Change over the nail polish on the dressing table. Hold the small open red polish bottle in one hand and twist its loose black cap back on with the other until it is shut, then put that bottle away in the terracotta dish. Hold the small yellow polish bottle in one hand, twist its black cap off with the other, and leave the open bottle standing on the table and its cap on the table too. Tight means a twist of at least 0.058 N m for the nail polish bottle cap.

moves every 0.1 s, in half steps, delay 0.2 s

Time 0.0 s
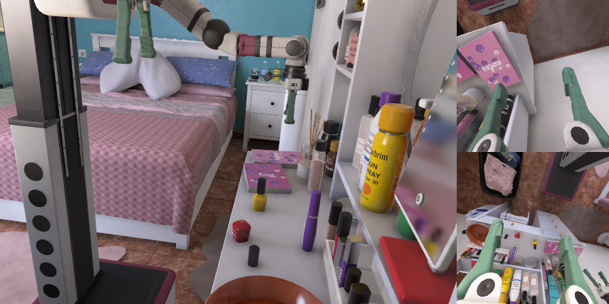C520 R461516407500600500514500599100e434414384 L554567517500600500515500599100e493507522

hold
R500506500e500506500 L500506500
R500520500e500520500 L500520500e500520500
R500532500e500534500 L500532500e500534500
R500536500e497538499 L500536500e500538500
R500530500e497532499 L500530500e500532500
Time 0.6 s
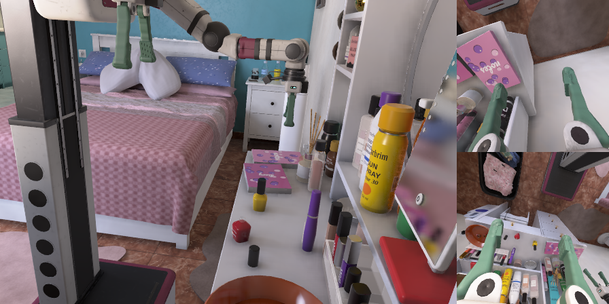C520 R461521407500600500514500599100e434418384 L553571517500600500515500599100e493510522

R500514500e498516501 L500514500e500516500
Re500504500
hold
hold
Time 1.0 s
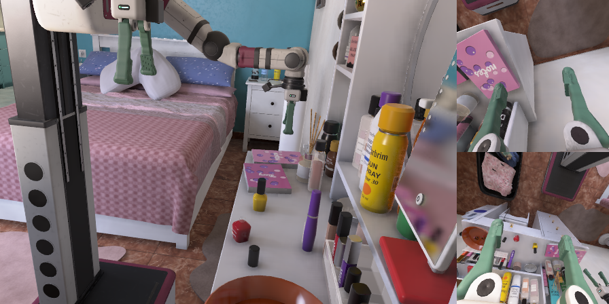C520 R461524407500600500514500599100e434422384 L554575517500600500514500599100e493515522

hold
R498508514512514505460 L498500492494492501460
R495514530523528510460 L494498485487484505460
R493516538530540514460 L493494479481478507460
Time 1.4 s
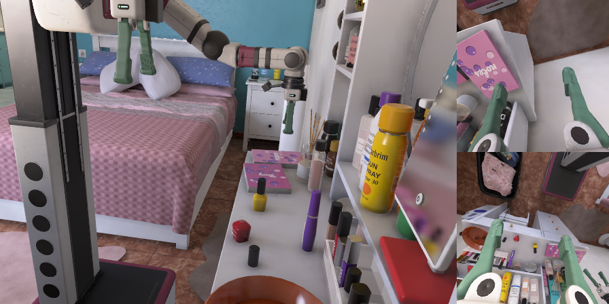C520 R461525408498600504519497598100e434423383 L553575516500600498512502599100e493515522

R494516544536550517500 L492490475478472509500
R500514543541556519460 L487484471476468510500
R505510540543558518462 L485482467475468513463
R509506534543560518500 L482480466474468516500
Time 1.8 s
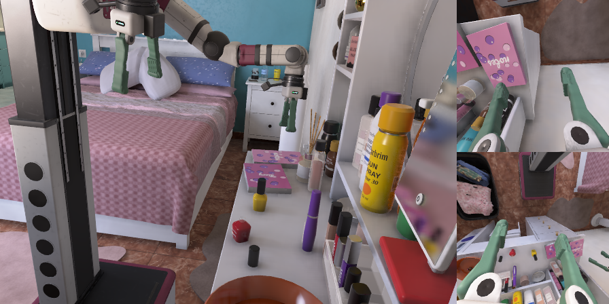C520 R460528417492595531553478582078e434430376 L551573511496598482491518598087e492516525

R513506525541562519500 L479480468475468517500
R516504514539562518500 L476480467478470518500
R519504506536564517500 L474482466478474518500
R521504498535564516500 L471482461476474519500
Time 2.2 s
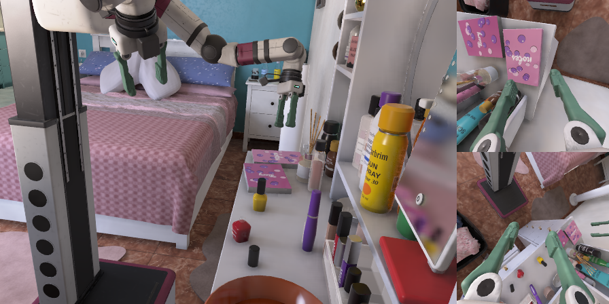C520 R463530423501579561587469539048e428441368 L547568504491593463465531588058e491519528

R520502490535564516500 L466486457475476522500
R521502480532566515500 L462490445472476524500
R522502473530568514500 L460492435468478526500
R523504466530568514500 L462496427464480526500
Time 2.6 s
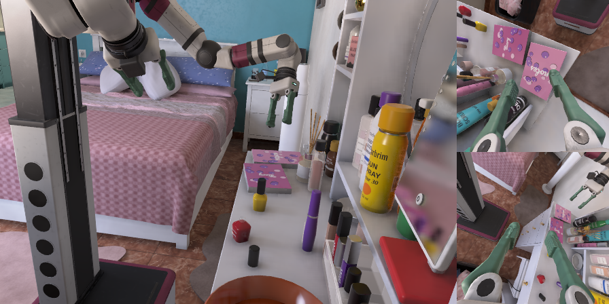C520 R468530421526563574596478485048e416450362 L540565493485582445444539573058e486524530

R524506458530570514500 L467498423463480524500
R524508451525570514500 L474500419462478522500
R525512449524568517500 L480500418459478521500
R530520444525566518500 L485502420458476519500
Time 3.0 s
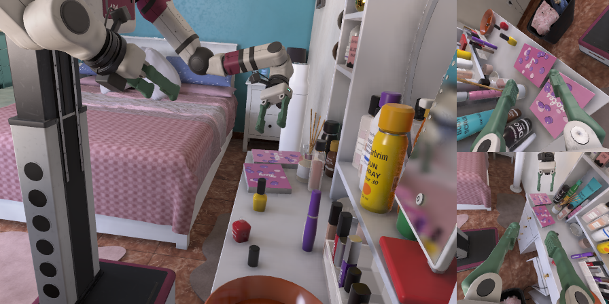C520 R473531412557552564576496435048e398461361 L533565477483561423426544551058e481529529

R533528447526562520500 L493504422461474520500
R536536452525554523500 L502506427464470521500
R540542456522548525500 L507510431466468522500
R544546459520544526500 L512516440471468522500
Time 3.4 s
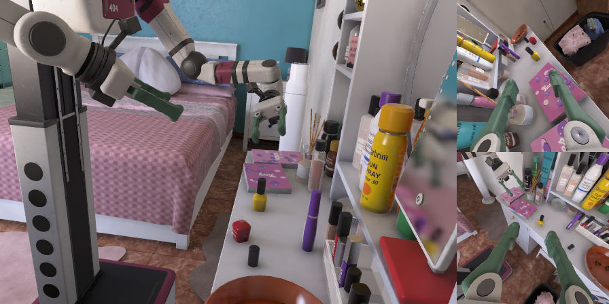C520 R480537400574551543538521410048e383483366 L531565460492534406412541522058e476531525

R545550461520540526500 L514520448475466522500
R549554463521538527500 L513522455482468523500
R551556469523536531500 L513524464489474522500
R551558473522536534500 L510520472492478520500
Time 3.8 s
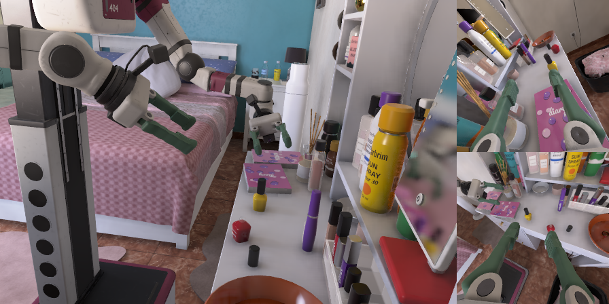C520 R490548392575559530503541409048e387510375 L533569448511516402404526494058e474532519

R553560477521536536500 L507520478496482518500
R554562483519536540500 L503514485498488513500
R554564490517538545500 L503510489498492510500
R551562498514540549500
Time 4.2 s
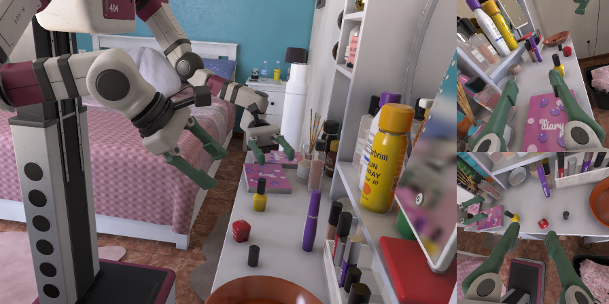C520 R502562387564574523467552421048e406528384 L535572443522513403403513480058e474531516

R545560504510540554500
R535550507504540559500
R524538508496540561500
R512522505489534553500
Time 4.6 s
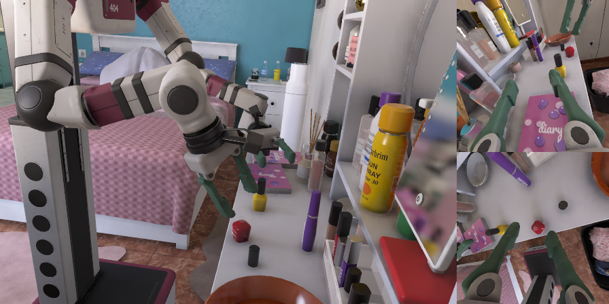C520 R512575388536592515428538442048e434536397 L535573442523514404403511478058e475530515

R502508504485526544500
R496500500485520532500
R496498497488512520500
R496498497492506511500
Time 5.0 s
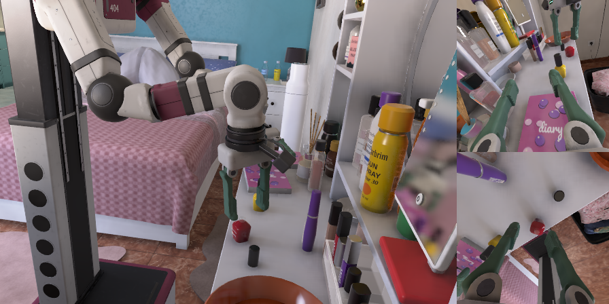C520 R514578389505600504410506457048e454532406 L535573442523514404403511478058e475530515

hold
R499500498
hold
hold
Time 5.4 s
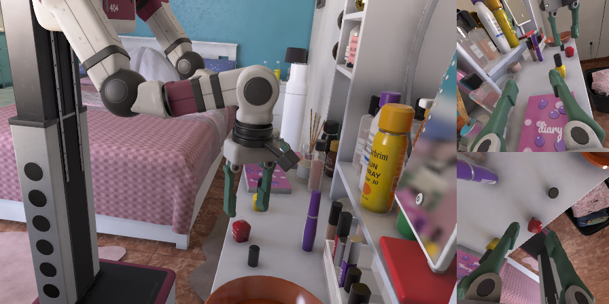C520 R513577389500600500409500460048e456531408 L535573442523514404403511478058e475530515

R498516496500496500500
R495532496500492500500
R495538498
R497536499499496498500
R497530499
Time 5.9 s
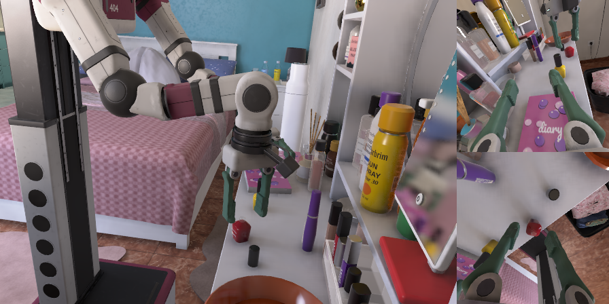C520 R513582388500600500410500456048e455532409 L535573442523514404403511478058e475530515

R499522498
R500512500
hold
hold
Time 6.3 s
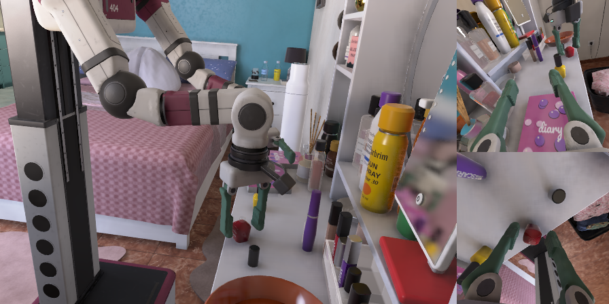C520 R513588388500600500411500455048e455532409 L535573442523514404403511478058e475530515

R500498500500500500460
R500500500500500500460
R500500500500500500460
hold
R500500500500500500460
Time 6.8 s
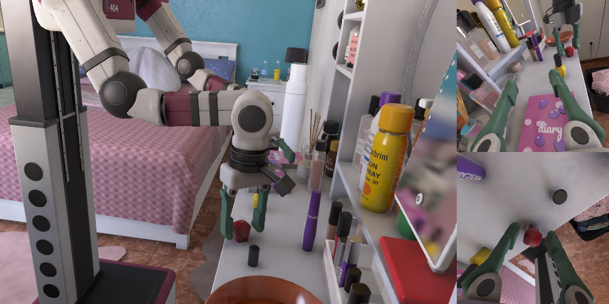C520 R513588388500600500411500455043e455532410 L535573442523514404403511478058e475530515

R498500501500500500464
hold
hold
hold
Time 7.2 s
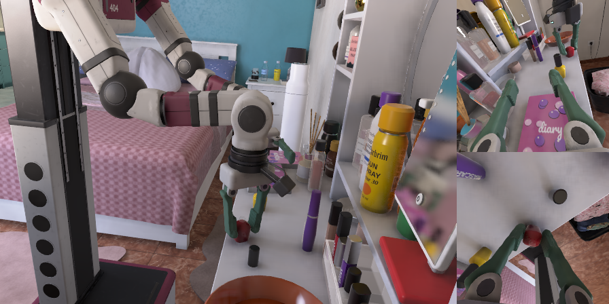C520 R513588388500600500411500455029e455533410 L535573442523514404403511478058e475530515

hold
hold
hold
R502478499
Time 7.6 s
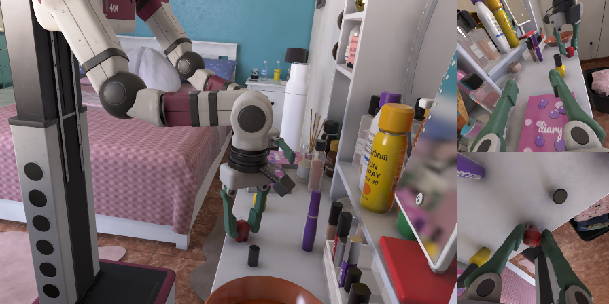C520 R513588388500600500411500455028e455533410 L535573442523514404403511478058e475530515

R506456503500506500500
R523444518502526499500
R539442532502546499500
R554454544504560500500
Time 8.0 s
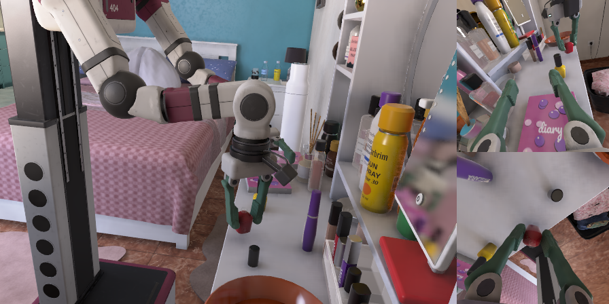C520 R515580390501600500407501463029e456532409 L535573442523514404403511478058e475530515

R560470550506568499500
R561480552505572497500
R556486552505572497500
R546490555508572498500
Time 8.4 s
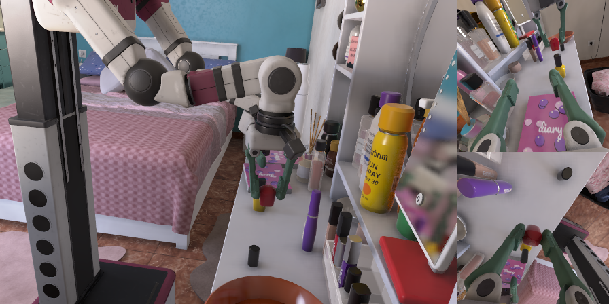C520 R527573400502600503401502512030e467525415 L535573442523514404403511478058e475530515

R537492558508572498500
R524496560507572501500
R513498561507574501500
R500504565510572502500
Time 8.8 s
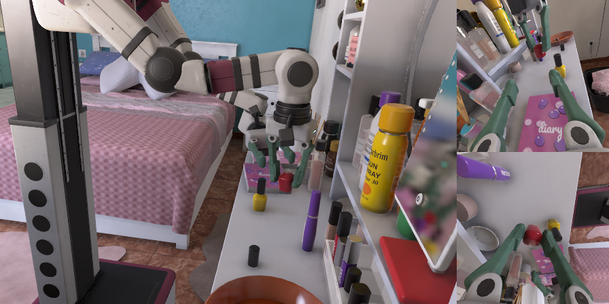C520 R536571412505600506422500563029e473521422 L535573442523514404403511478058e475530515

R490508568510570502500
R488508572508562503500
R491506574506550503500
R497504569504530503500
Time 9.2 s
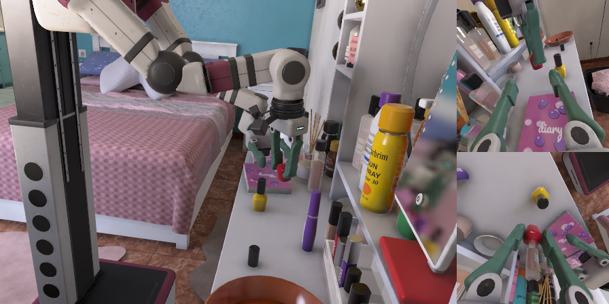C520 R535573427508599509464494593028e470525432 L535573442523514404403511478058e475530515

R501502558503512501500
R502502544
R502500530500500500500 L499500498500500500460
L499500498500500500460
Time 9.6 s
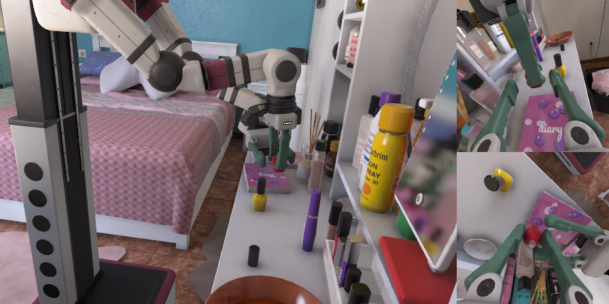C520 R535573440509599510477492597028e469524440 L535573442523514404403511478058e475530515

R500500504 L500498500500500500460
hold
L500500500500500500460
L500500500500500500460
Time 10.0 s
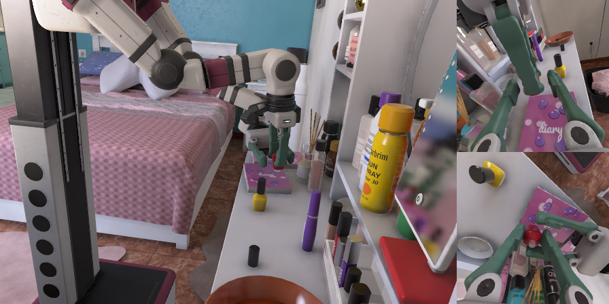C520 R535573442509599510477492597028e469524442 L535573442523514404403511478045e475530515

L500500500500500500464
hold
hold
hold
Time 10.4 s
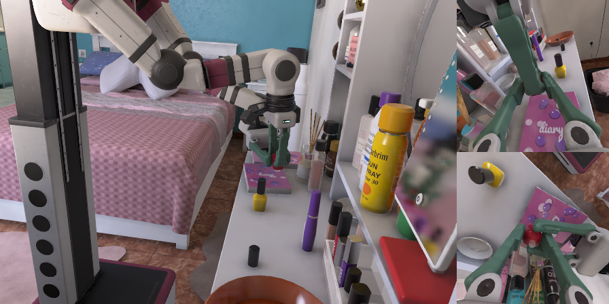C520 R535573442508599510477492597028e469524442 L535573442523514404403511478030e475530515

hold
hold
R502500499500500500518
hold
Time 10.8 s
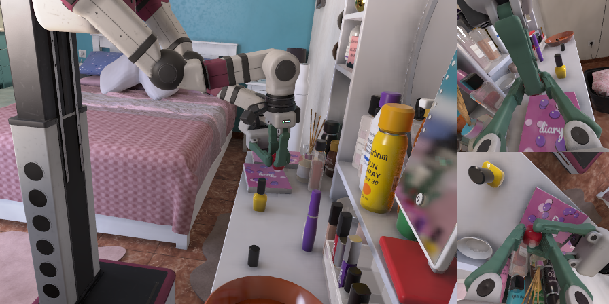C520 R535574442508599510477492597028e469524442 L535573442523514404403510478029e475530515

hold
hold
hold
hold
hold
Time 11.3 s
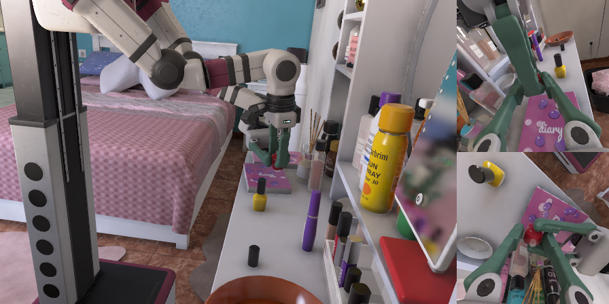C520 R535574442508599510477492597042e470524441 L535573442523514404403510478029e475530515

hold
R499484498500500500492
R495458496
R490446476498496501500
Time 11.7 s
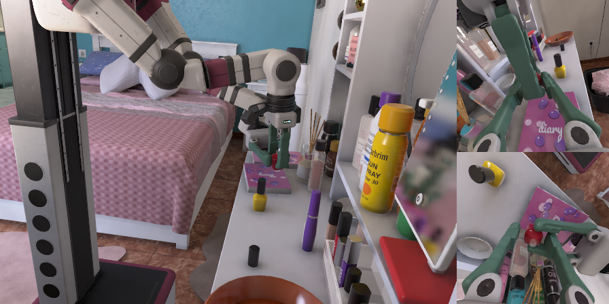C520 R535572442508599510477492597046e470524441 L535573442523514404403510478029e475530515

R482454448496486500500
R476476420496478500500
R473506397495470503500
R471526384493466504500
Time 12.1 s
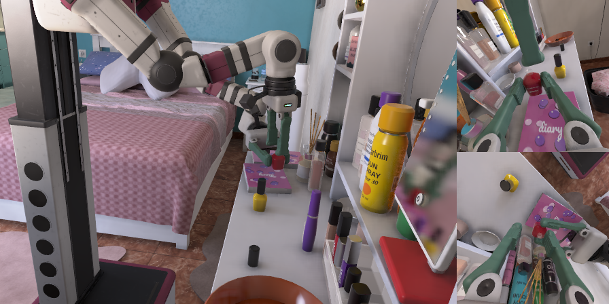C520 R531563432508599508468495595038e469525435 L535573442523514404403510478029e475530515

R471532384493468504500
R472532386495468503500
R471530387494468501500
R470530387492470502500
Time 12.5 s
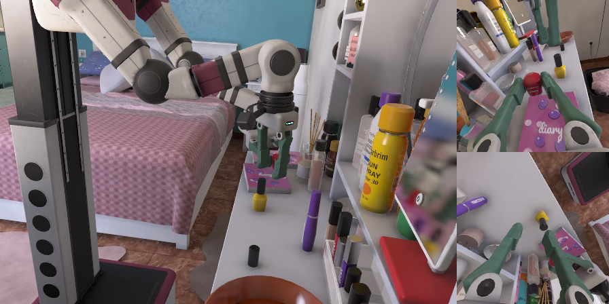C520 R525569406504600506445497584038e465528418 L535573442523514404403510478029e475530515

R471530389493472504500
R474528398495474503500
R479524412496478502500
R485518431496484500500
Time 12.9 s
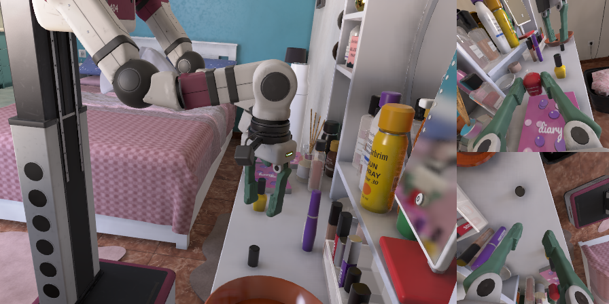C520 R519576382501600502428499570038e462526404 L535573442523514404403511478029e475530515

R489512454496488500500
R492506472496492502500
hold
R499500498
